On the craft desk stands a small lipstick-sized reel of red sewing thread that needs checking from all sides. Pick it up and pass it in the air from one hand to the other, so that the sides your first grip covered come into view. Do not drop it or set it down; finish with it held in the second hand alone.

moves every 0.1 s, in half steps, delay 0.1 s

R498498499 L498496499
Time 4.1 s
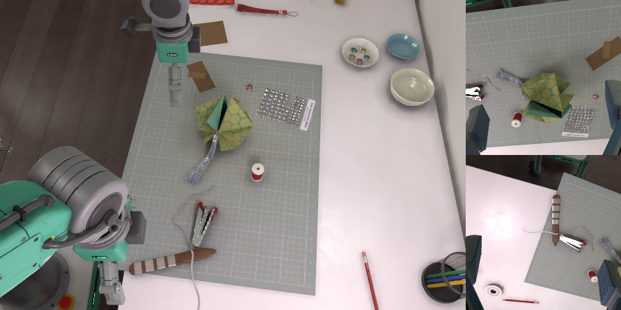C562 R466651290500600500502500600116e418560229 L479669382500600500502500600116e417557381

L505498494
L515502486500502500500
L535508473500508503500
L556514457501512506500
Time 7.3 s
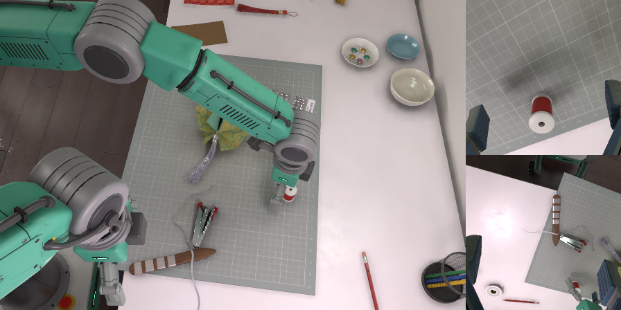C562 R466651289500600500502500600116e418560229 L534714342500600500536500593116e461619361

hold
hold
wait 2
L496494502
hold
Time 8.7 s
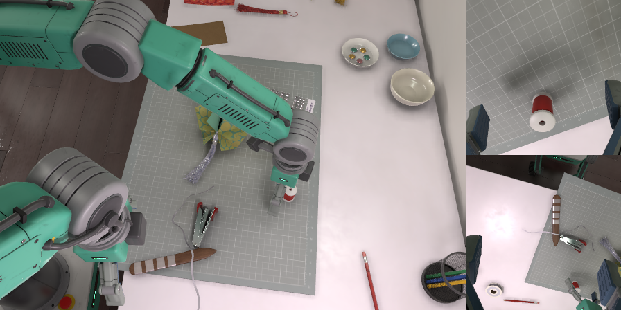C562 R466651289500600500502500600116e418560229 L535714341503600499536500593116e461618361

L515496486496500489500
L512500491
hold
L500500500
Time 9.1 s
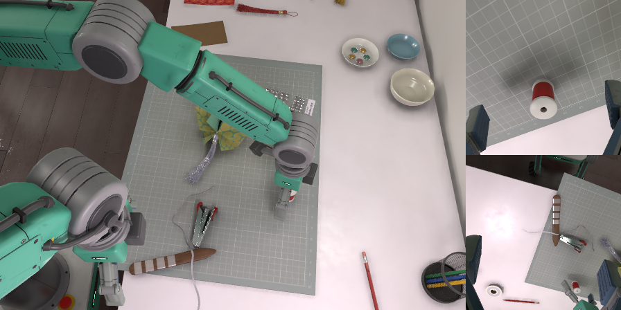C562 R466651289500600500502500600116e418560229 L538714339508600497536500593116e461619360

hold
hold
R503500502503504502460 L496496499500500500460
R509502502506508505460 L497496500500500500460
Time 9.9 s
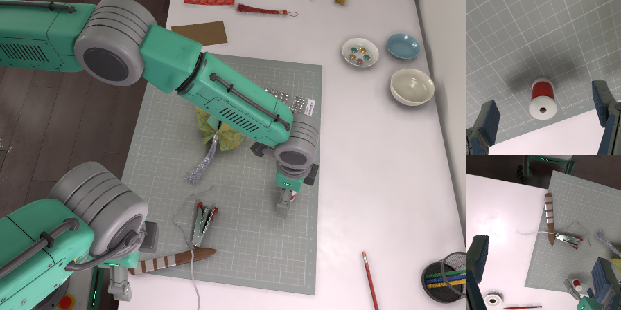C562 R470653290493599512514489598084e424565223 L538714339508600497536500593077e461620360

R520506503524524515500 L497496500500500500460
R519506504524524515500 L497496500500500500460
R521506505524524515500 L497496500500500500464
R521506505524524515500 L497496500
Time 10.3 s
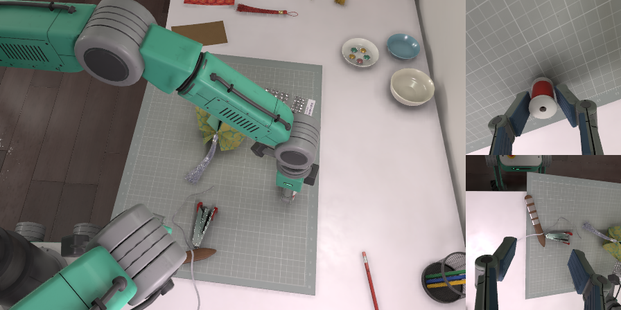C562 R475655291485594532534475591062e430571215 L538714339508600497536500593020e461620360

R521504505524524515500 L497486500
R521504508524524515500 L496472499
R520504507525524516500 L496448499493498500500
R521506505525524516500 L494428498486498499500
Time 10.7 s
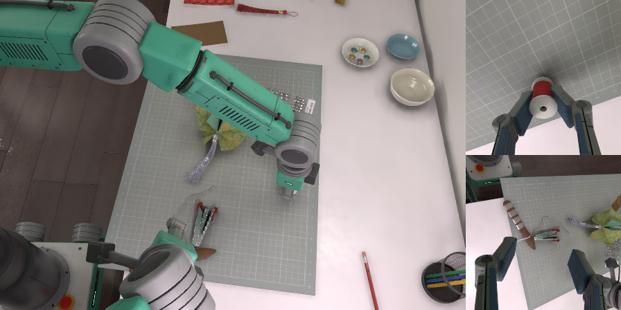C562 R480656292482584551553465577062e435579207 L538710338508600496536501593019e460615361

R521506505524524515500 L491420498477498501500
R521504508524524515500e522550464 L486418495469496502500
R521504508524524515500e522552464 L483418493463496503500
R521506508524524515500e519552467 L480420490462496502500
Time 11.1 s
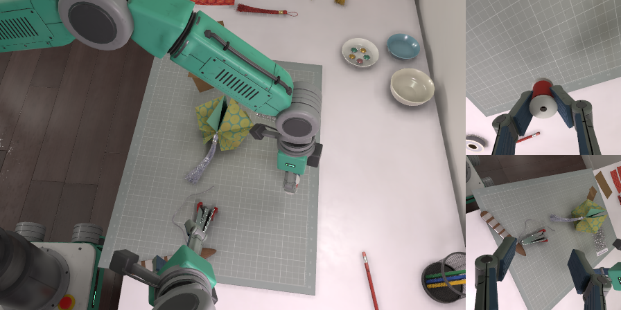C562 R485658293483573566568460562062e438586201 L537696337508598481534515593019e458605368

R521506508524524515500 L475422487462496502500
R521504508524524515500 L467426483463496503500
R521504508524526515500 L459430478463496503500
R521504508524526515500 L453436473463496503500
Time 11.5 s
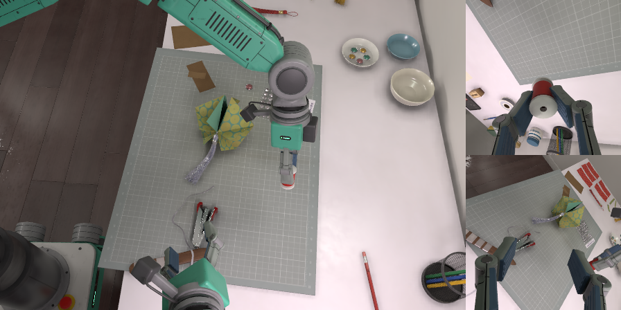C562 R491660295490556582584460538062e441599192 L531678333508588453530543585019e452592387

R521504508524524515500 L447444471463496503500
R521504508524524515500 L441454469462496502500
R521506508525524516500 L436464465462496502500
R522506511527524515500 L433472463463498503500
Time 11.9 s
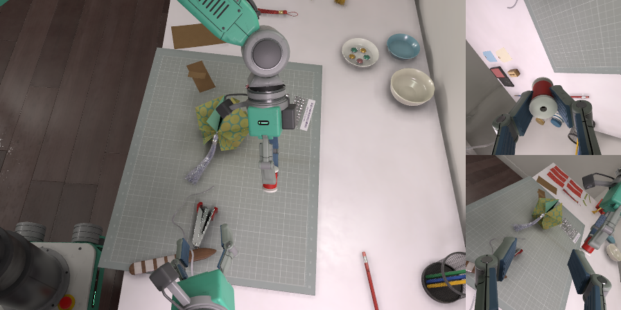C562 R496661296500540592593466515062e443610187 L519667326510572431527565571019e447588403

R519506511525524513500 L433480463463498503500
R515504513521522513500 L436486465466496502500
R511502513514516511500 L449492475474498501500
R504500508511510506500 L465496484484500501500
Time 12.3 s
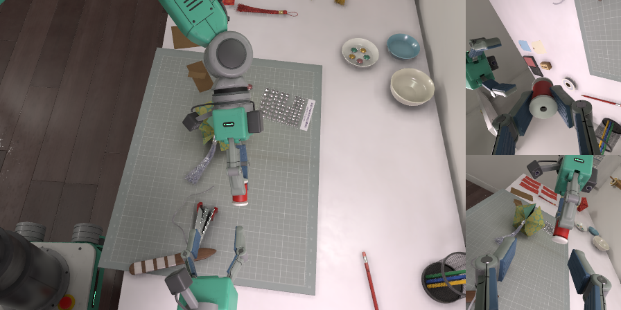C562 R500663299511526596597474496062e444620183 L507663319511554417524580555019e445593415

R500498503506506502500 L482496491493500500500
hold
R497496500
hold
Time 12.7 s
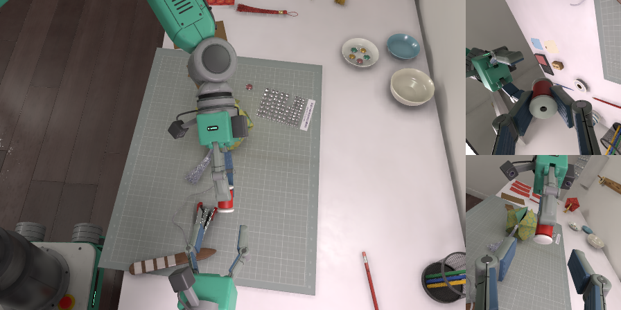C562 R501663300516522596597478489062e444625182 L503663317511548413524584549019e445597419

hold
L497498500
R496496502
R493494502 L497500500
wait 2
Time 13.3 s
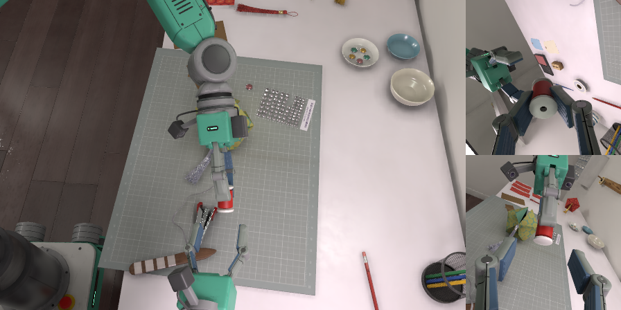C562 R500663300515522596597477490062e444625182 L503664317511548413524583549019e445597419

hold
R503502512
R507506528502498501500
R508510543
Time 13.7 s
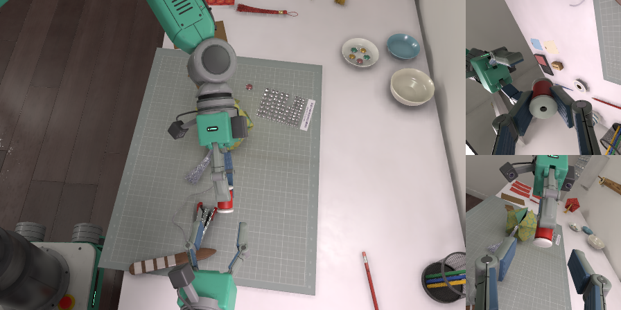C562 R501664303515522597597478490062e446626185 L502663317511548413524583549019e445597419

R508510550
R504506542
R501502526
R499500512
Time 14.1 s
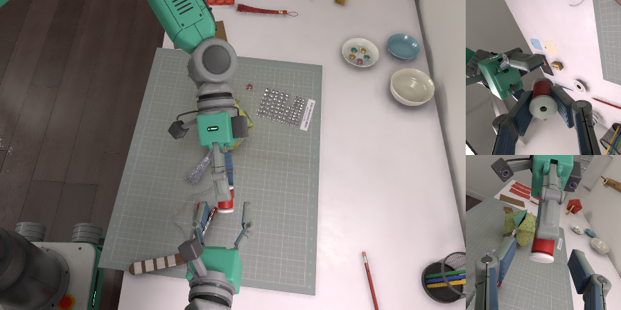C562 R503666311514522597597478490062e450628191 L503664317511548413524583549019e445597419

R498498503
hold
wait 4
R500498497
hold
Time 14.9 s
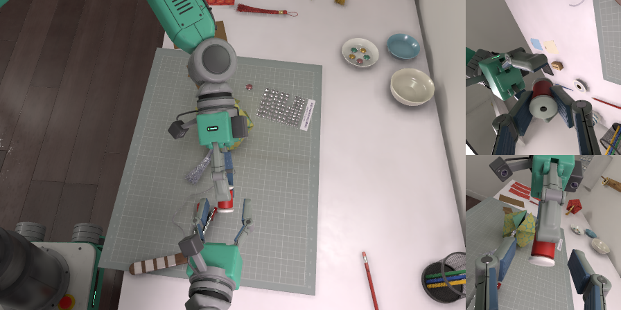C562 R503666312514521597597478490062e451628192 L503663317511548413524583549019e445597419

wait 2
R496496499500500500460
R496496499500500500460
R498496499500500500460
hold
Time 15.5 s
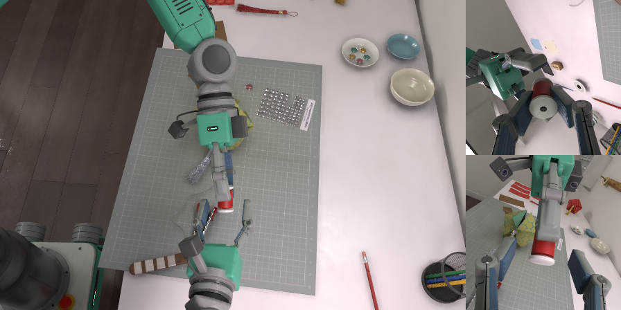C562 R503666311514522597597478490062e450628191 L503663317511548413524583549019e445597419

R497498500501500498460
R497498500501500498463
hold
hold
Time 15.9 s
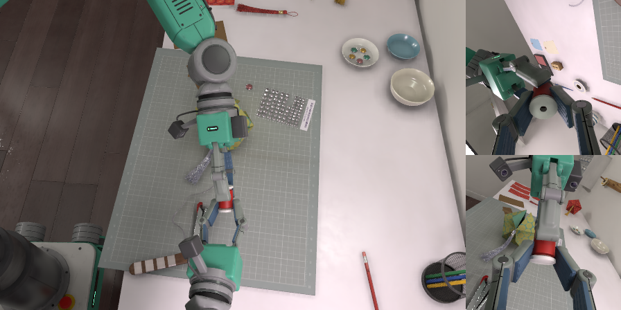C562 R503666311515521597597478490024e450629191 L503664317511548413525583550019e445597419

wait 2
L498496499500500500540
L498496499500500500540
L497496500499500502540
L497496500499500502540
L497498500500500500534
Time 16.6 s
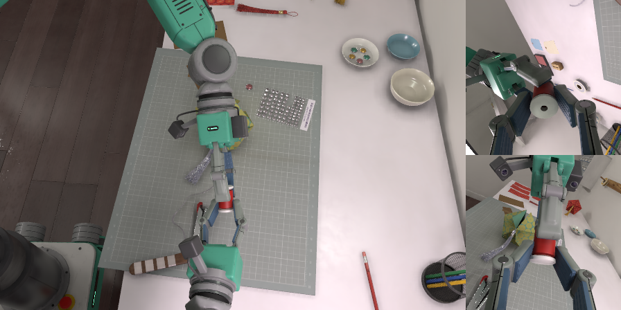C562 R503666312515521597597478490024e450629191 L503663317511548413524584549052e445597420

hold
hold
hold
L498494503
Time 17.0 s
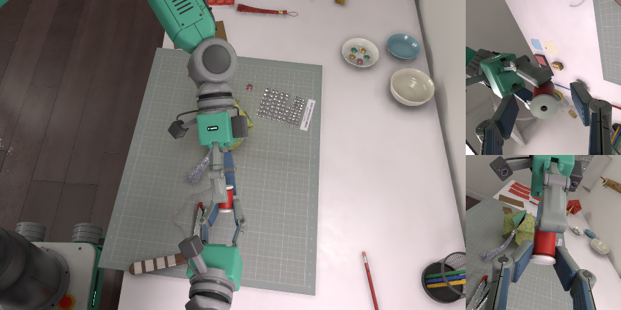C562 R503666312515521597597478490024e450629191 L503663317511548413524584549062e445597419

L496490512
L494482528
L491472546
L491462560
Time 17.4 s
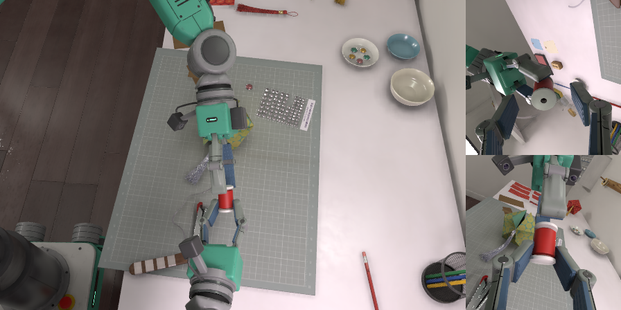C562 R503666311515521597597478490024e450629191 L502660323511548413524584549062e441595423

L489456572
L489454576
L487456575
L489464562
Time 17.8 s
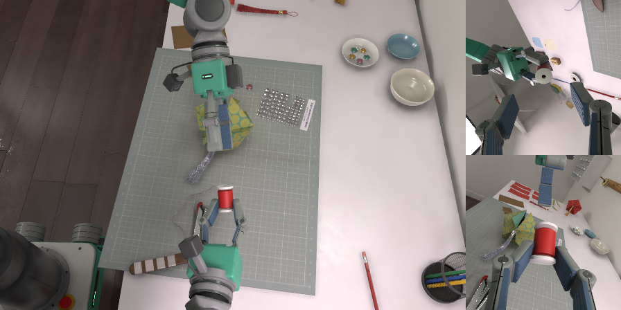C562 R503666312515521597597478490024e450629191 L500651339511548413524584549062e431590433

L492474541
L496484522
hold
L497496500
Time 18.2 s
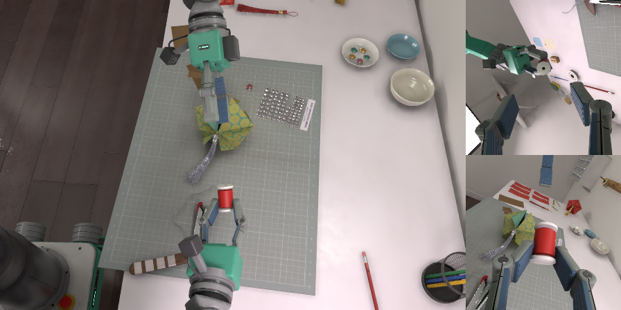C562 R503666312515521597597478490024e450629191 L499648345511548413524584549062e427589436

hold
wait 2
L500496497
L499494494
hold
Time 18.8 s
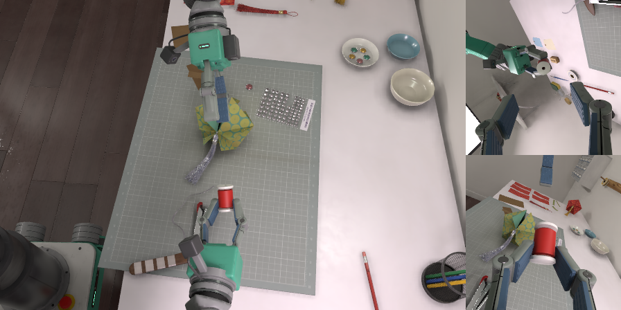C562 R503666312515521597597478490024e450629191 L499648345511548413524584549062e427589435

hold
hold
hold
hold
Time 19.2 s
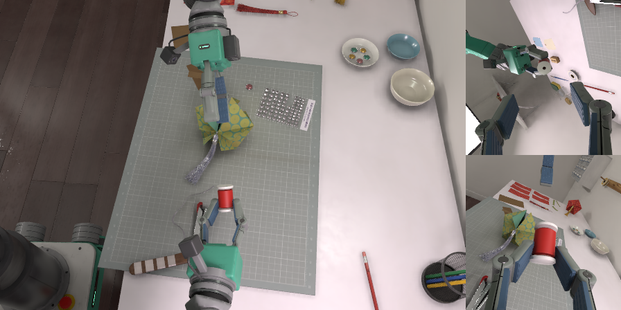C562 R503666312515521597597478490024e450629191 L499648345511548413524584549062e427589435

hold
hold
hold
hold
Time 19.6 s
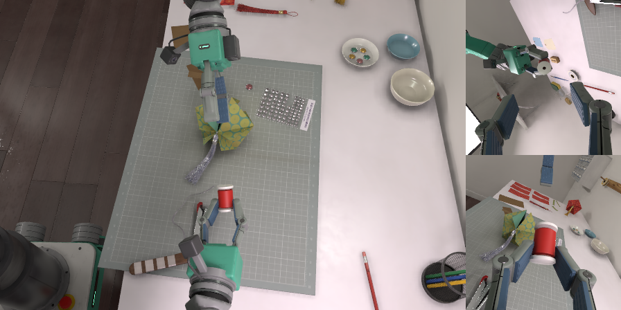C562 R503666312515521597597478490024e450629191 L499648345511548413524584549062e427589435

done
